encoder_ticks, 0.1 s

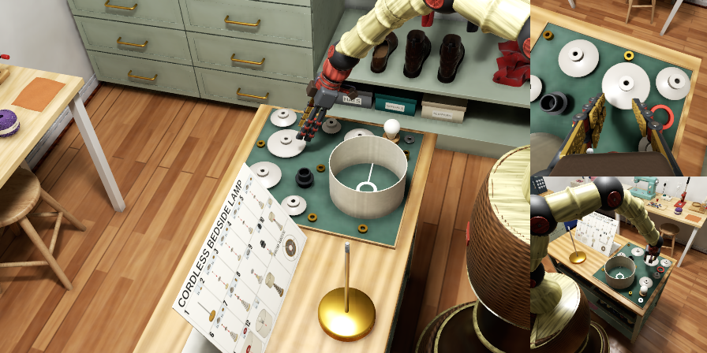R joints 32 31 42 70 46 27 -89, 675 -302 93, 41 12 -90, 28 -96 0, 48. Torso joints 310. Base. Camera 385 994 1383, 21 -63 -75, -97 -21 -9
2417,2405,2531,2839,2573,2350,1040,48,310,0,0,2048

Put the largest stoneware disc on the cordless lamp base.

2415,2413,2524,2833,2566,2353,1049,48,310,0,0,2048
